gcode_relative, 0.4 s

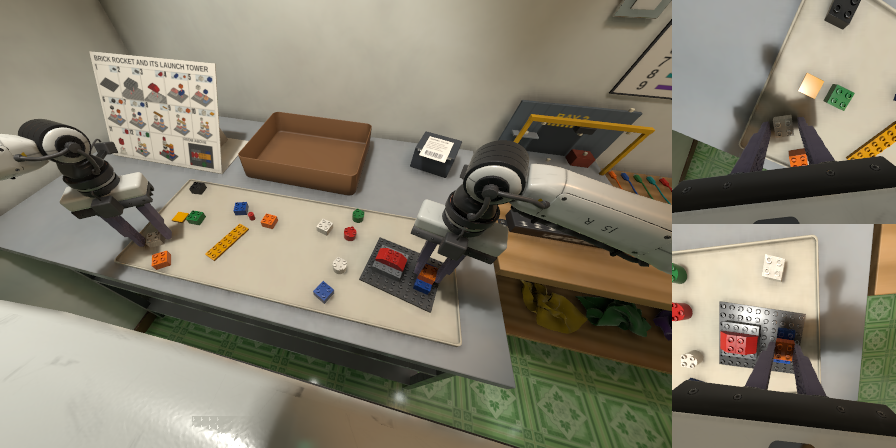R 413 -113 52, 0 1 -100, -23 -97 0, 30. L 359 535 25, -1 0 -100, 58 -81 0, 48. Base. Head 14 52. Camera 143 19 499, 60 15 -78, 25 -97 0

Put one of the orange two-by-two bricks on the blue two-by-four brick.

T1 G91 G1 X0.0 Y-0.4 Z0.1 A-0.1 B-0.2 C0.0 S44.5
T2 G91 G1 X-0.1 Y0.1 Z0.1 A0.0 B0.0 C0.0 S0.0
